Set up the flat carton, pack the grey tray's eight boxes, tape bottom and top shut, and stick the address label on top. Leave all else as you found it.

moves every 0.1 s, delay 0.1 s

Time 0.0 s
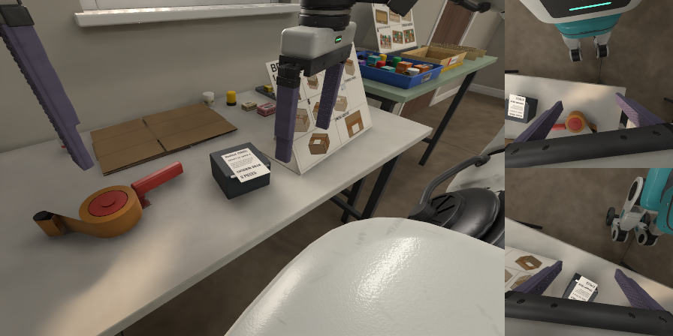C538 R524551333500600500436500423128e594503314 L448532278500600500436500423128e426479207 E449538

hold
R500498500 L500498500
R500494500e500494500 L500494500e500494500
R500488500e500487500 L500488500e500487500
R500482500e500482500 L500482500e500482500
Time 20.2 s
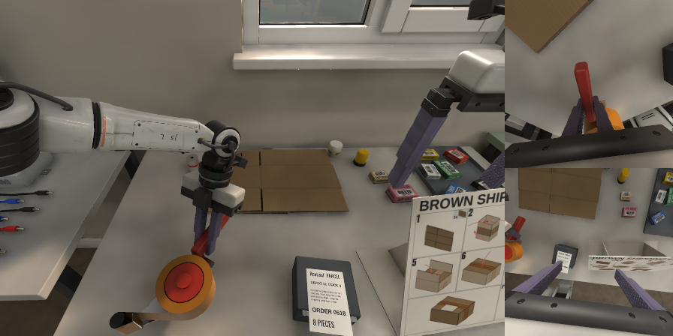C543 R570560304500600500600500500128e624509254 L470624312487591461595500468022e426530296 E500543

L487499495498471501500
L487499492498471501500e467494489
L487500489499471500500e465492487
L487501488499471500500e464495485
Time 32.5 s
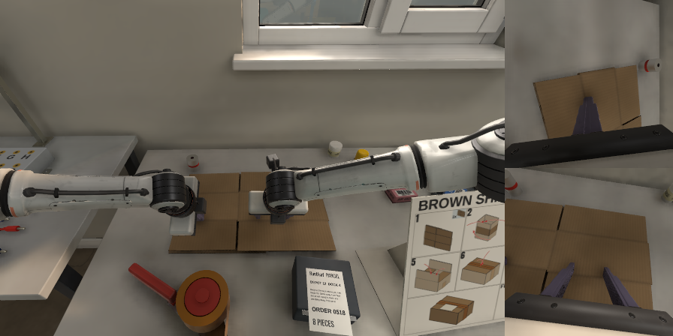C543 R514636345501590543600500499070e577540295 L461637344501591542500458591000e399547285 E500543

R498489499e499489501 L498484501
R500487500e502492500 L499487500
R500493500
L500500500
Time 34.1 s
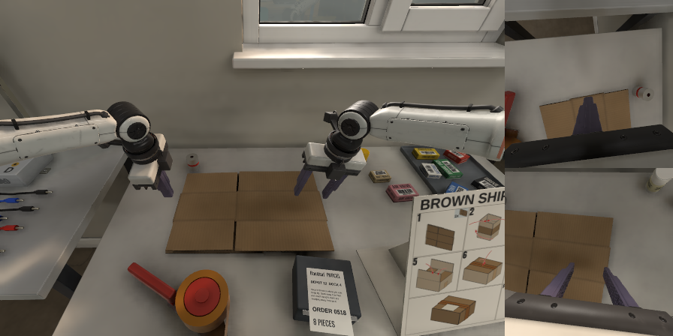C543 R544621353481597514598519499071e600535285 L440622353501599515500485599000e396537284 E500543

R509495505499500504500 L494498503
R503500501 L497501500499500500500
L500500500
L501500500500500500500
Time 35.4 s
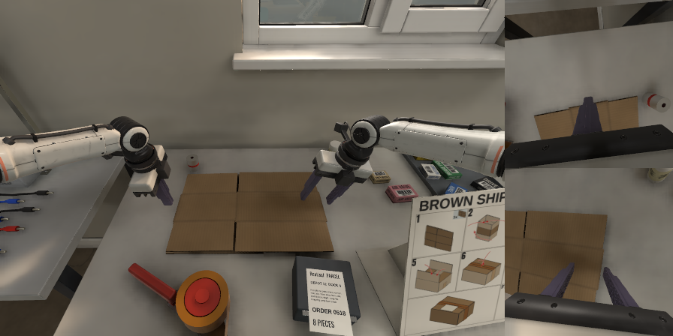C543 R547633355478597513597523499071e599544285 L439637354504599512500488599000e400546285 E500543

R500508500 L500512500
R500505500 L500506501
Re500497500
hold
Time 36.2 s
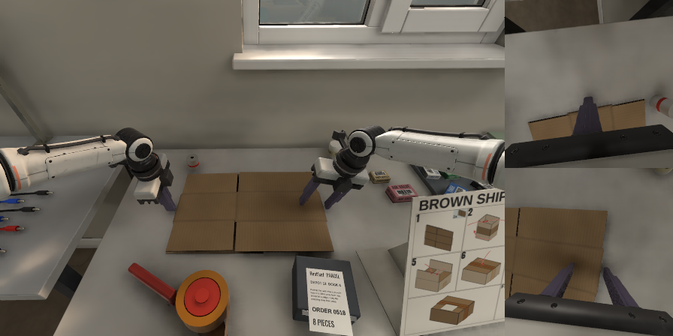C543 R547636355478597514597523499071e598544286 L439640354503599513500487599000e401547286 E500543

R492500500 L509501501
R490500500 L513500500
R491500500 L512500500
R490498500 L512500500
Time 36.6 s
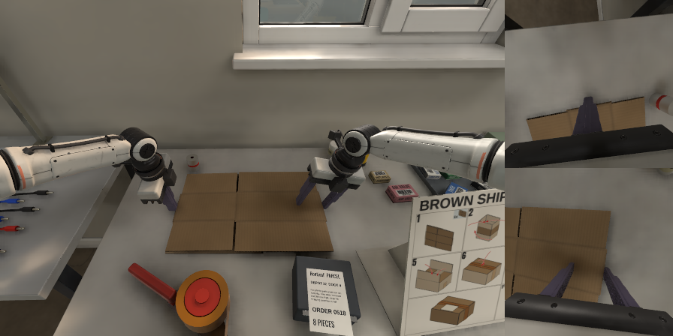C543 R545636355479597513598521499073e597544287 L441640355502599513499487599000e402547286 E500543

R489494500 L513500500
R489490501
R488485500501499503506 L512500499
R487480500 L511500499
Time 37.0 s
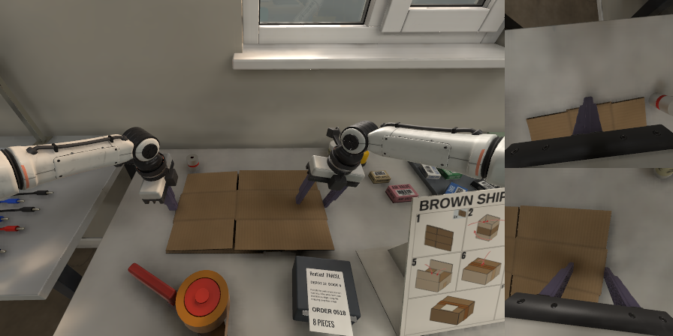C543 R544632355481597514598519500074e597542287 L441640355501599513499487599000e402547286 E500543

R486476500500500504500 L510500499
R484472500e500485501 L509500499
R481468499 L508500499
R479467499 L507500499
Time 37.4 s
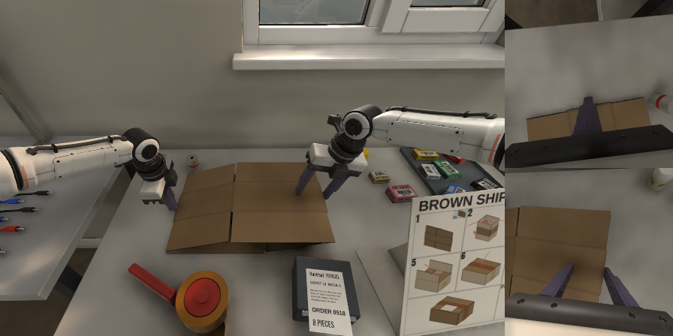C543 R542622355481597514598520499072e597536287 L441641355501599513499487599000e402548286 E500543

R481474499 L506500499
R484482500
R489491500
hold
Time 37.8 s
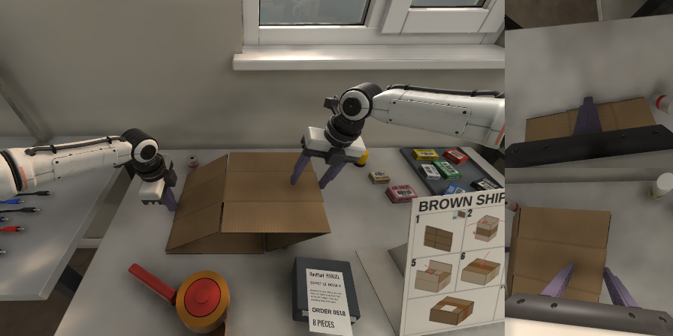C543 R538613355480597514598521499071e596533288 L441641355502599513500487599000e402548286 E500543

hold
R490493499 L508500499500500497500
R484485499 L509499499500500495500
R475475500 L512498500500501491500
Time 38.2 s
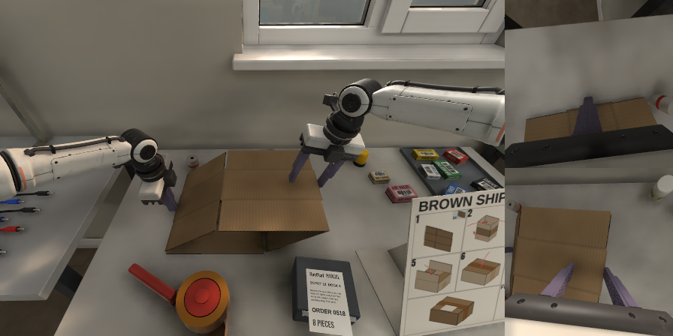C543 R535610355480597514598521499071e596531288 L441641355504599513499487599000e401548286 E500543

R466469500 L515498500500501487500
R459471499500499501500e475484509 L518498500500501484500
R454478499500499500500e468486510 L518497500500501482500e489508491
R451487499500500500500e463492511 L518497500500501481500e490508490
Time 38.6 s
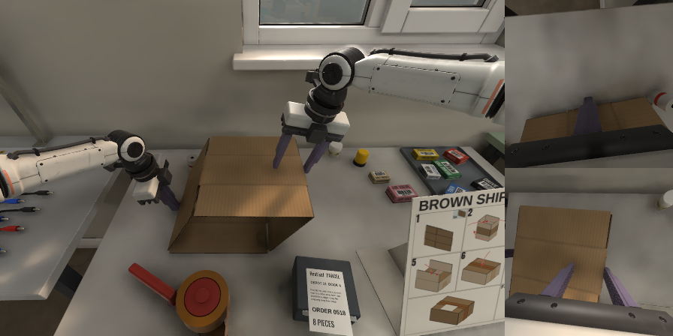C543 R518595355481597514598519500070e585524292 L445639354526596513497488599000e397550283 E500543

R450495499499500500500e460497510 L515496500501500483500
R456502499500500500510e464501508 L506492499501500486500
R465506500500500500500e471505505 L496488496502501490510
R479508500e484505502 L486484492506504497508
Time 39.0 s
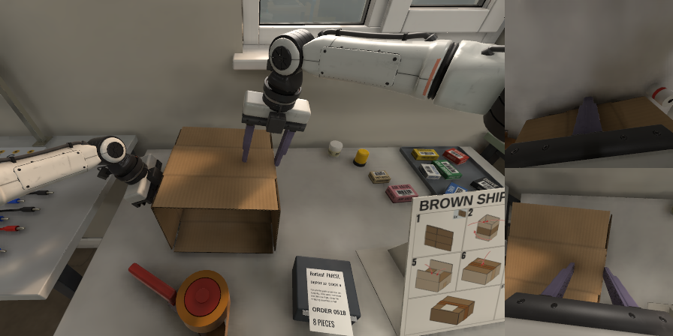C543 R502593355484598513599516500069e569522295 L446637353541590514495487599000e391553278 E500543

R490507500 L481483488512508504515
R496507500 L482484484520512510500
R499508500500500502490 L485485482526515513525
L488485481527516514500
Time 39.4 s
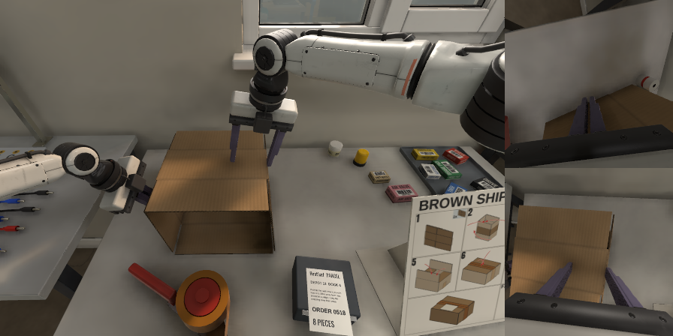C543 R500593355484598514599517500080e566522296 L437629346532587537519456588022e377547264 E500543

L491484482527517514523
L492485483526516514500
L492486483525515513506
R500507500 L494486483523514512500
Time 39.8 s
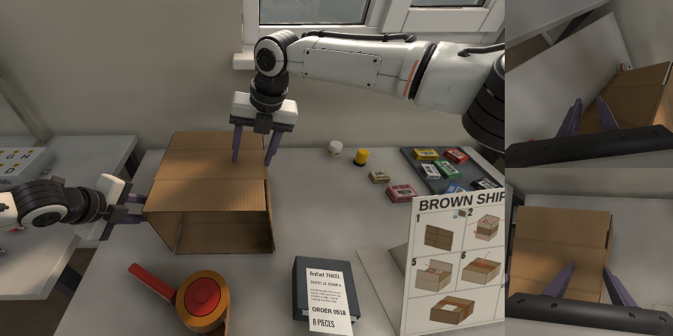C543 R500593355483598514599517500070e567522296 L433622338527573563548433557040e368545247 E500543

R499507500 L496487483521512512500
L497490482519510512500
R498507500 L498492481518509512500
R497508500 L499492480517508512500
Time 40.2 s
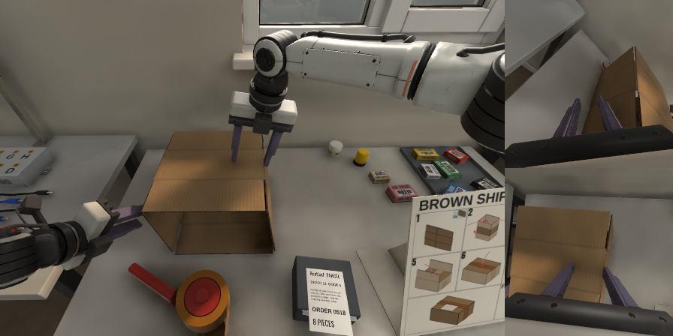C543 R499593355483598514599517500070e566523296 L432617329526558577567431529040e364544235 E500543

R497508500 L500491479517508512503
R498508500 L500491478518508512500
R497508500 L501491477519508513505
R496508500 L502490476520508514500
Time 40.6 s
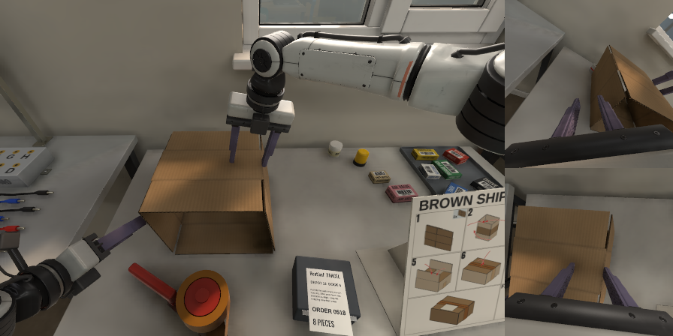C543 R497594355483598514599517500069e565523296 L432613318526540588581441503045e363543227 E500543

R494509500 L505489476520507516507
R488512500 L512489480521503519500
R481515500 L519490486521499521508
R476519500 L524493492520494523500
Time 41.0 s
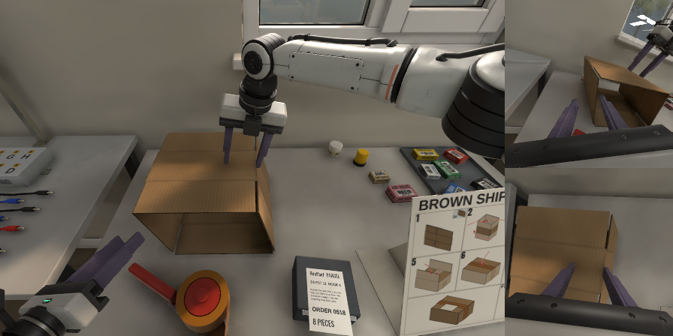C543 R492595355483598514598517500069e560524296 L437609310522521595593465486060e364550230 E500543

R473523500 L526495496519491522500e527561534
R471528500 L528497500514489519500
R473530501 L526498504510489515500
L518499504506492510500
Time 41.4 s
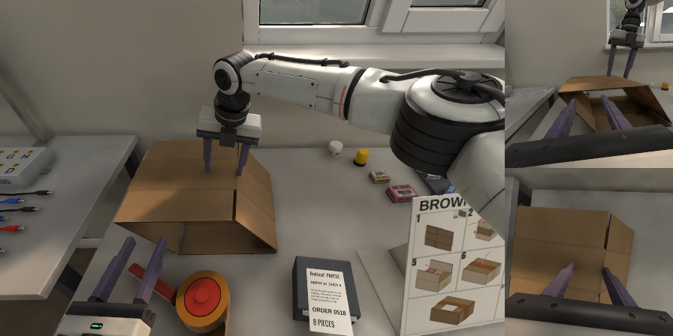C543 R479604355483598513599517499070e546531295 L448608309504503600600495497060e377575242 E500543

R500500500 L509499502503496505500
R521486500e525485504 L503500501
R536478501
R546478501
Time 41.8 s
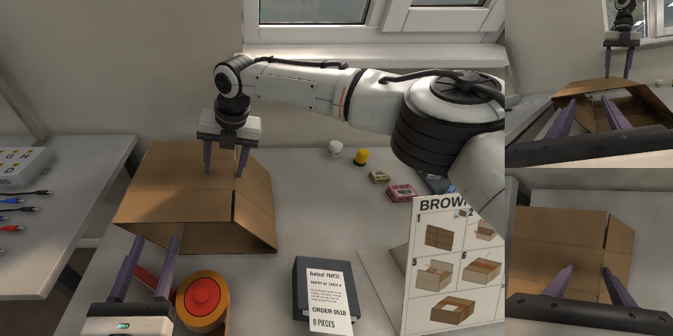C543 R487600355483597514598518500070e555526296 L451607310500500600600500500060e381579244 E500543

R547482500
R542489500 L501500500
R533494500e529494496
R521498500499500501500e518495497 L500500500
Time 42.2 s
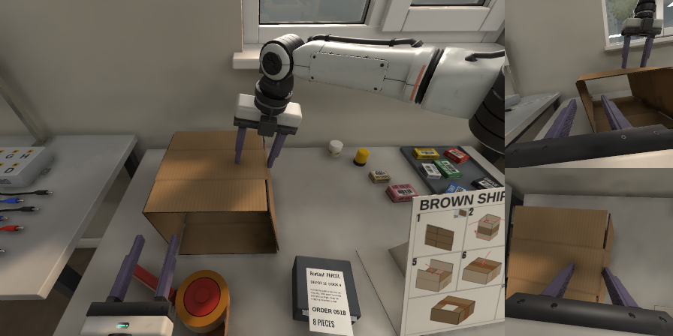C543 R506594355482597514598518499070e572523295 L451607310500500600600500500060e381580244 E500543

R511499500
hold
R501500500
hold
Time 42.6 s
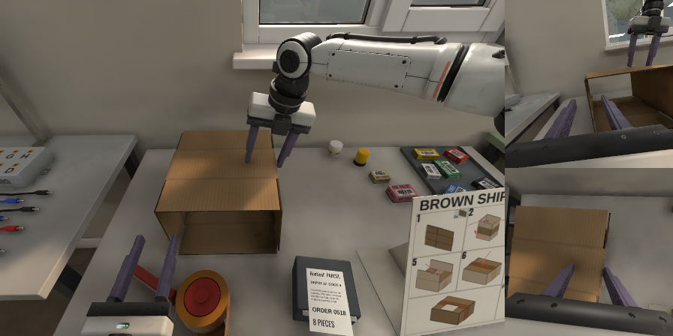C543 R507594355481597513598519499070e575522294 L451607310500500600600500500060e381579244 E500543

hold
L499500506
L498500514500499500500
L497500526
L498500537500499500500
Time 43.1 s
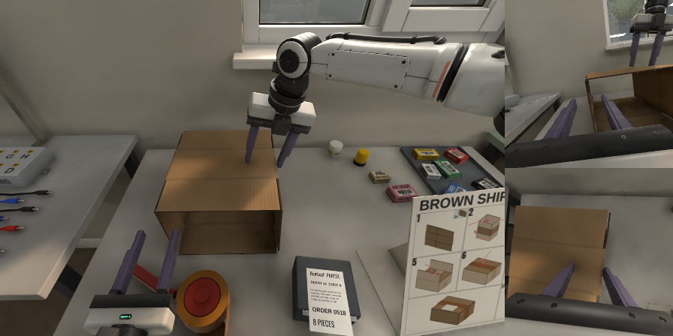C543 R507594355481597513598519499070e575522294 L450607319499500600600500501060e381579246 E500543

L498501546e506494519
L499500549
L499500547
L499500541
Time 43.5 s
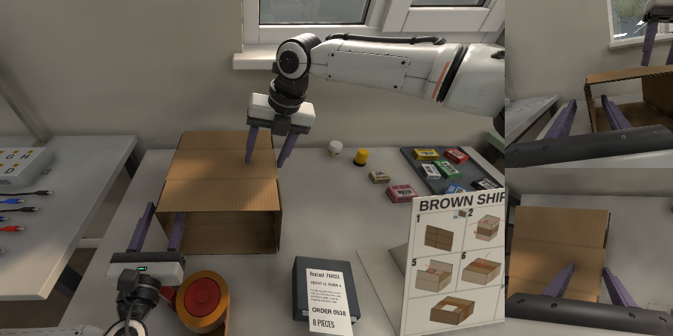C543 R507594355481597513598519499070e575522294 L450607339498499600600500502060e384577254 E500543

L499500529
L500501517
L500501507
hold
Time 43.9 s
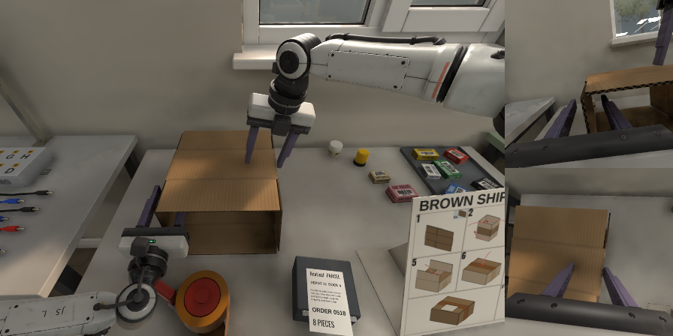C543 R507594355481597513598519499070e575522294 L450608346498500600600500502060e386576257 E500543

hold
L499500500500500500460
L500500500500500500460
L500500500500500500460
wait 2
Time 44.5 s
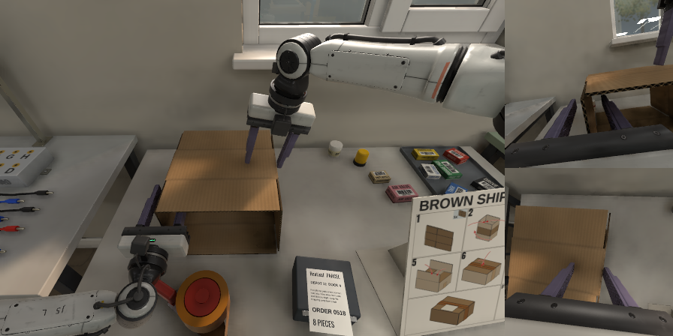C543 R507594355481597513598519499070e575522294 L450607346498500600600500502046e386576257 E500543

L500500500500500500460
L500500500500500500476
hold
hold
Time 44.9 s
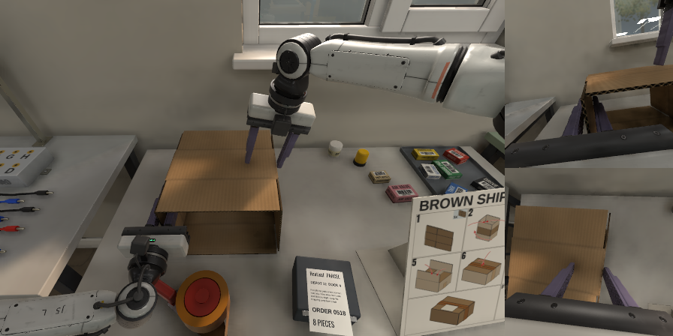C543 R507594355481597513598519499070e575522294 L450607346499500600600500501008e386576257 E500543

hold
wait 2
R500499500
R502495500
R505489500500500500496
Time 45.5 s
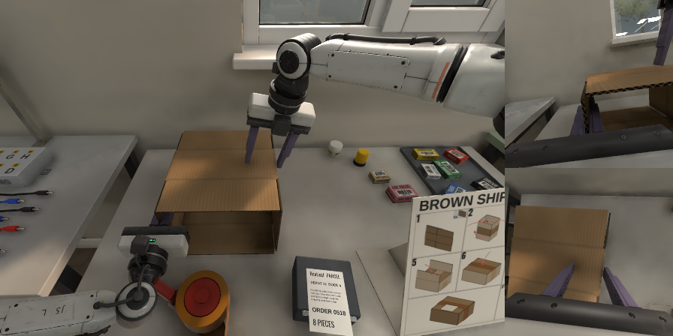C543 R508593355481597513598519499070e575522294 L450607346499500600600500501003e386576257 E500543

R511481500
R518473500500500500469
R527468500
R533468501500500500470
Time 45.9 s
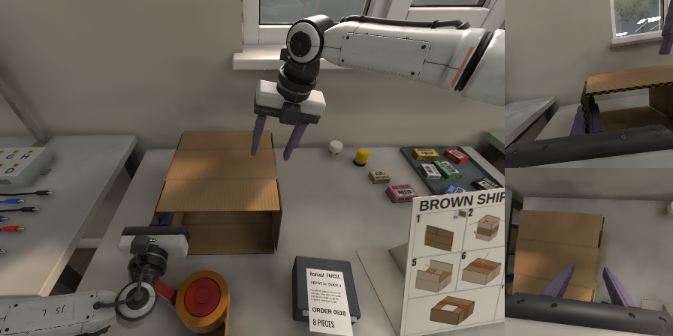C543 R516582355481597514598519499039e581518292 L450607346499500600600500501003e386576257 E500543

R529474501
R520483500
R509492500e504493497
hold
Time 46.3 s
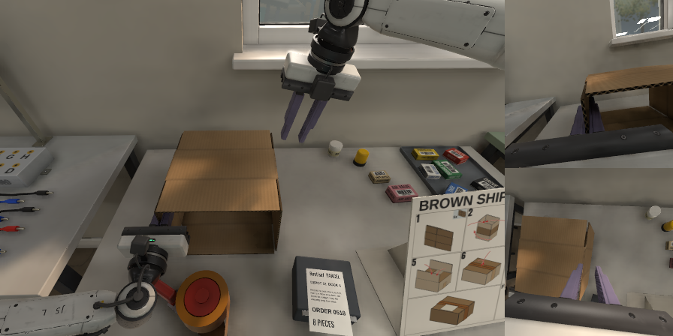C543 R525574355481597514598519499030e587514289 L450608346499500600600500501003e386576257 E500543

hold
hold
R505499500500500500491 L500498500
R510497500500500500470 L500495500
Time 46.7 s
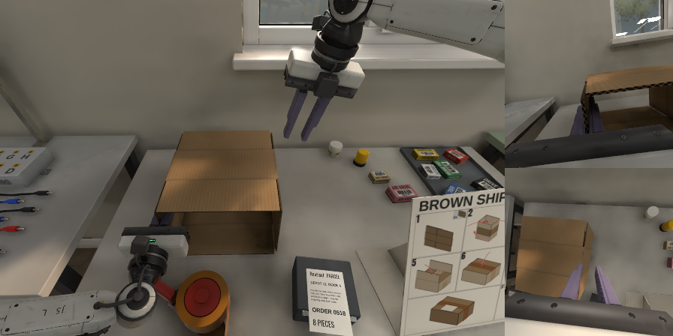C543 R525574355481597514598519499030e587514289 L450608346499500600600500501003e386576257 E500543

R515494501501500501500 L500488500498500500500
R517493501501500503500 L500482502495500500500
R512494500502501507500 L500474504489500499500
R506495500503502510500 L500468506483500499500e488471509
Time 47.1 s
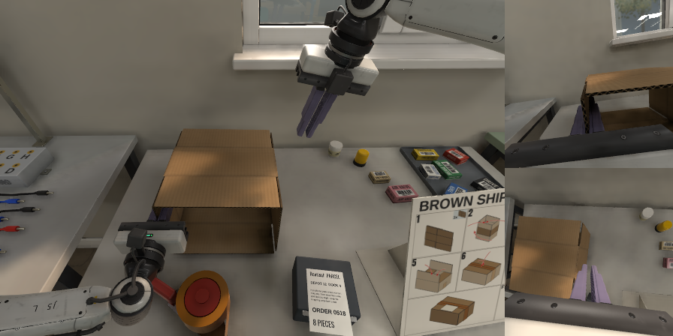C543 R531572355478596515597522499000e594515286 L450602346498507600600500502003e383571257 E500543

R502496501504502512500 L501467506480500499500e491467514
R499497501505502513500 L502471506480500499500
R499497501505502514500 L502477506479500499500
R499496501505502514500 L502480507478500499500
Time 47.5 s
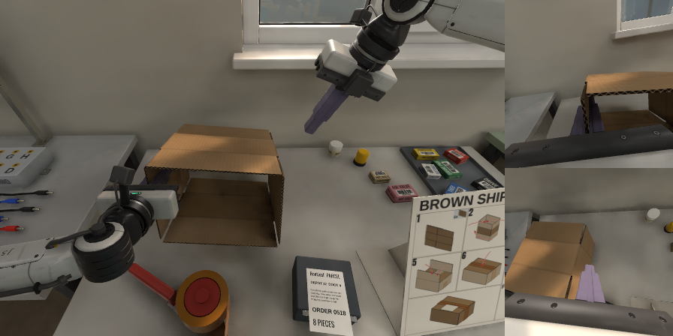C543 R532570355459588523591542499000e605520281 L450587350498540592600500502003e380557264 E500543

R500495501505502514500e522510485 L502484507477500499500
R500495501505502514500 L501487507475500499500
R500496501504502511500 L501491507474500499500
R500498501502502507500 L502495507474501499500
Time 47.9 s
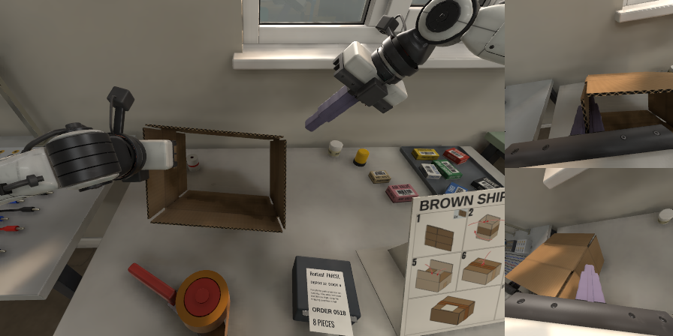C543 R532568356445578530582558500000e613525275 L450581353499568574600501501003e385545273 E500543

R500499501501501504500 L502500507474500499500
L502504507475500499500
L503509507475500499500
L502514507475500499500
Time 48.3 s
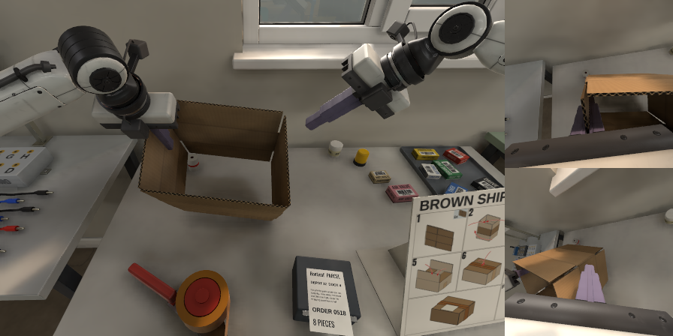C543 R532567356442574532579562499000e615526274 L451582356500593536600500500003e397539284 E500543

L501519506476500499500
L501521505478500500500
L500522503485500500500
L500521502492499500500
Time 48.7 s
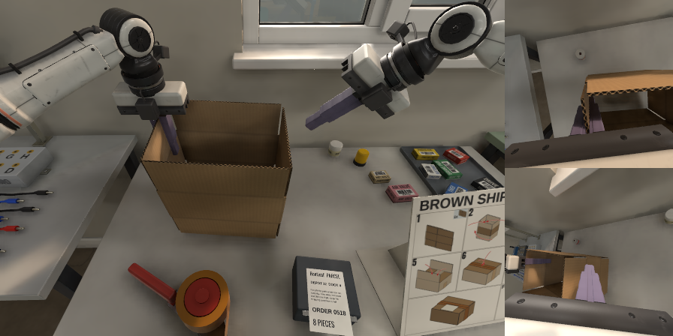C543 R532568356442575532579562499000e615526273 L452590358500600506600500499003e413538292 E500543

L499517501496499500500
L499511501
L500506500
hold
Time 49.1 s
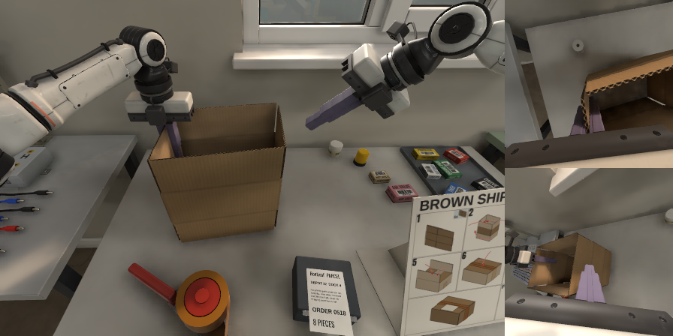C543 R532567356442575532579562499000e615526274 L452596358500600500600500499003e416540293 E500543

hold
R493502498502501500500
R485504496504503500500
R480512495504504500500
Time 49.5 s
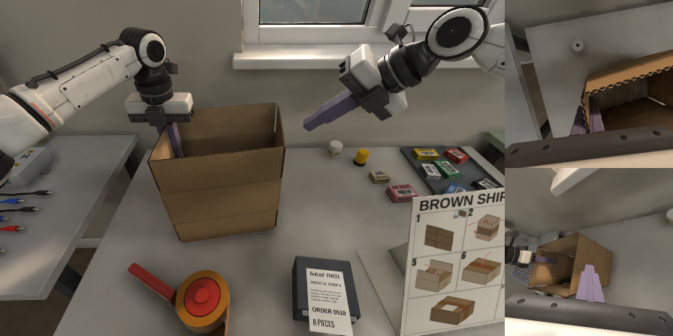C543 R529568355442574536579562500000e615526273 L452596358500600500600500499003e416540293 E500543

R478519495504504500500
R478521496
R478518497
R477512494e490498509
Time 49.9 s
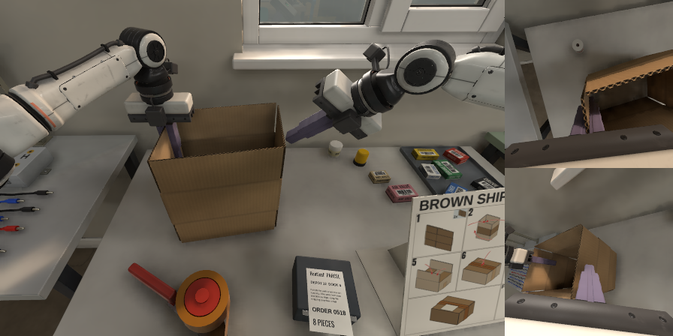C543 R518577353444572540579562499000e613527276 L452596358500600500600500499003e416540293 E500543

R475509488e490494508
R475511484
R476515482 L500503501500500500537
R479518481
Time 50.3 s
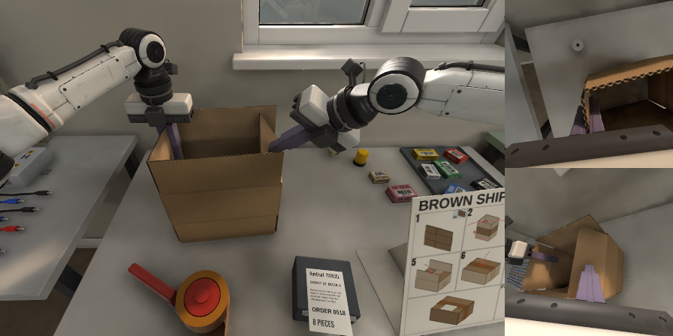C543 R510581348444572541579562499000e609526279 L452596358500600500600500498003e416540293 E500543

R482521482 L501502501500499500540
R487520487 L502502500500499500540
R492520492 L502500499500499500540
R497514496 L503497499500499500540
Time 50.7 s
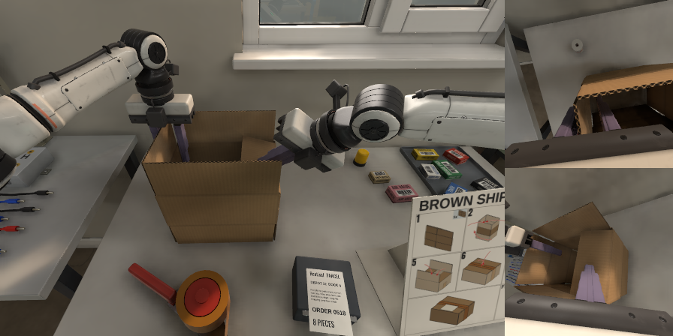C543 R504588343443572541578562499000e608528280 L452597358500600500600500499056e416540293 E500543

R499507498 L505493498500500500540
R500504499 L508487498500500500540
L511480499500500500533
L514475500502500500500
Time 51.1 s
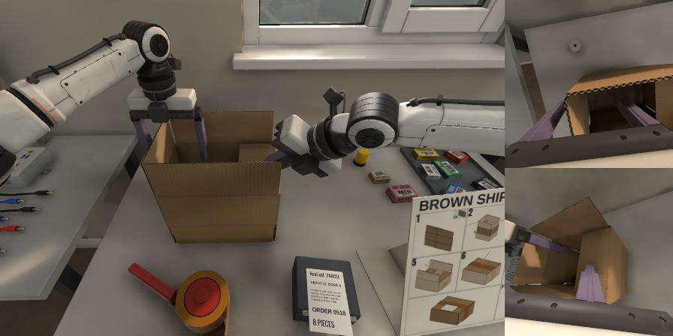C543 R504589342443572541578562499000e608529280 L456591357500600500600500499128e418538294 E500543

L515474500505500500500
L514477500510500500500
L511480501514500500500e482495494
L510482500517500500500e477497492
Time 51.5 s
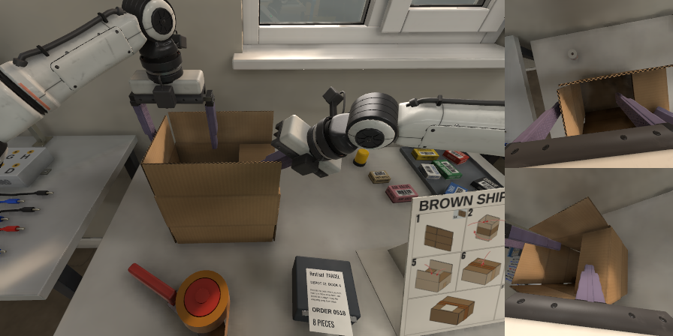C543 R504589342443572541578562499000e608529280 L462581357500599515600501499128e414535293 E500543

L511483500517500499500e479499492
L514486500515500499500
L518490500512500500500
L525497500507500500500
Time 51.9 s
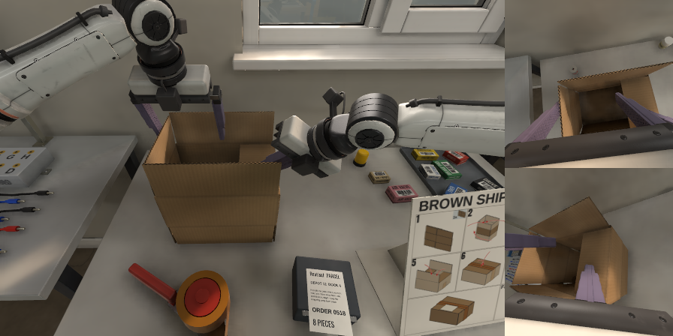C543 R504589342443572541578562499000e608529280 L468575357500593537600500499128e409534291 E500543

L530504500
L531513500
L529520500
L525525499
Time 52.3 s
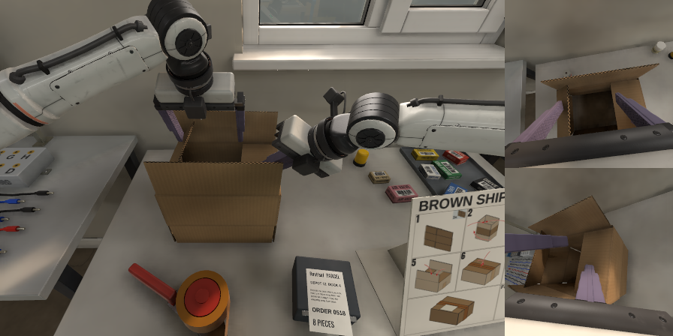C543 R504589342444572540579562499000e608529280 L479579357499592539600501499128e417536294 E500543

R499502500 L520528499
R501493500 L514527499
R504480498 L508522500
R503463494502501500500 L504515500
